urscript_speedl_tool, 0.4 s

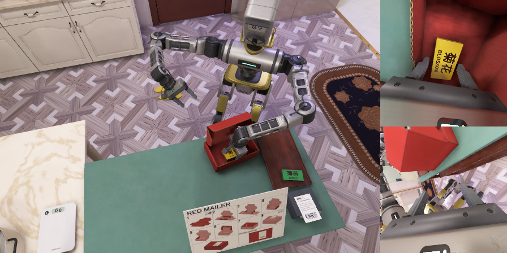R -38 962 732, 66 71 -25, -74 66 -9, 79. L 200 1137 521, -3 100 7, -37 -7 93, 68. Base. Camera 1960, -3 86 51, 100 3 0

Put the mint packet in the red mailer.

speedl(in_tool([0.000, 0.000, 0.000, 0.00, 0.00, 0.00]), a=5) # right
rq_move(71) # right
speedl(in_tool([-0.071, -0.033, -0.172, 0.00, 0.00, 0.00]), a=5) # left
rq_move(97) # left
set_base([0.000, 0.000, 0.000])
